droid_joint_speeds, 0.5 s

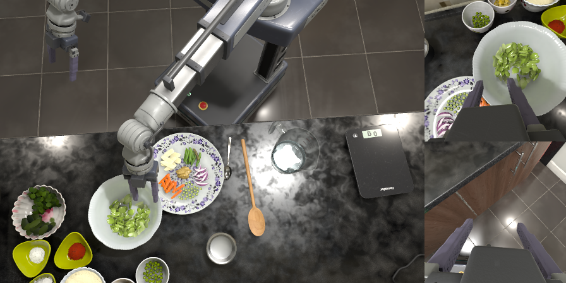R joints 0 4 4 0 -60 0, 578 -171 106, 50 0 -87, 0 -100 0, 80. L joints 5 74 74 -16 -65 35, 691 285 104, 40 29 -87, 59 -81 0, 43. Torso joints 672. Camera 632 468 1024, -19 -16 -97, -66 76 1

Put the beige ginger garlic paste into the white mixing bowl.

[0.00, 0.000, 0.000, 0.00, 0.00, 0.00, 0.00, 0.05, -0.075, -0.075, -0.06, -0.13, 0.29, 0.46, 0.000]
